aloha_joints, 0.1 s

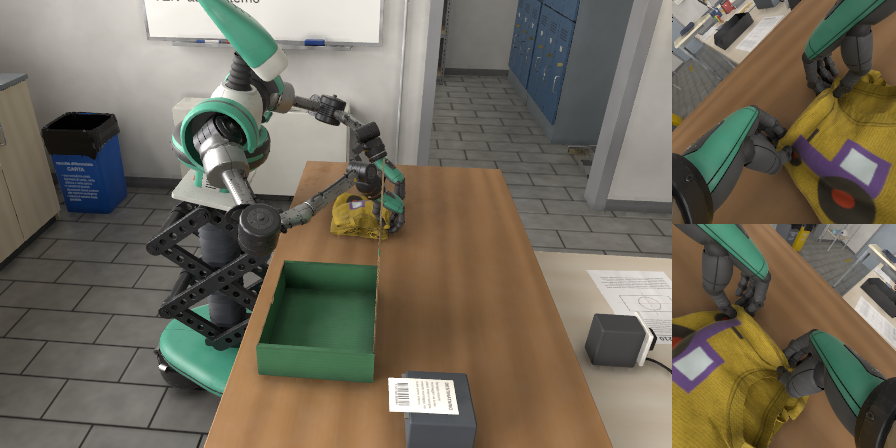R joints 55 53 -50 117 56 -69 34, 501 -126 816, -13 12 -98, 92 38 -7, 0, tips 18 47 119, 22 62 125, 4 62 124, -12 59 121, -27 61 109. L joints 75 37 -74 111 50 -69 53, 506 2 819, -11 -11 -99, -92 38 6, 2, tips 16 -42 121, 21 -58 124, 4 -60 123, -12 -60 121, -28 -62 110. Torso joints 180. Base. Camera 482 -1511 1597, -7 87 -49, 100 9 1
[1.315, 0.642, -1.288, 1.930, 0.867, -1.206, 0.925, 0.02, 0.016, -0.042, 0.121, 0.021, -0.058, 0.124, 0.004, -0.060, 0.123, -0.012, -0.060, 0.121, -0.028, -0.062, 0.110, 0.954, 0.928, -0.870, 2.046, 0.983, -1.197, 0.595, 0.00, 0.018, 0.047, 0.119, 0.022, 0.062, 0.125, 0.004, 0.062, 0.124, -0.012, 0.059, 0.121, -0.027, 0.061, 0.109, 0.180, 0.000, 0.000, 0.000]

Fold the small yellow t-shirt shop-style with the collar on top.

[1.314, 0.644, -1.288, 1.935, 0.864, -1.206, 0.928, 0.00, 0.020, -0.071, 0.105, 0.020, -0.039, 0.116, 0.004, -0.052, 0.120, -0.012, -0.057, 0.121, -0.027, -0.060, 0.110, 0.948, 0.937, -0.869, 2.053, 0.985, -1.193, 0.596, 0.00, 0.021, 0.071, 0.105, 0.020, 0.039, 0.115, 0.005, 0.051, 0.121, -0.012, 0.057, 0.121, -0.028, 0.060, 0.109, 0.180, 0.000, 0.000, 0.000]
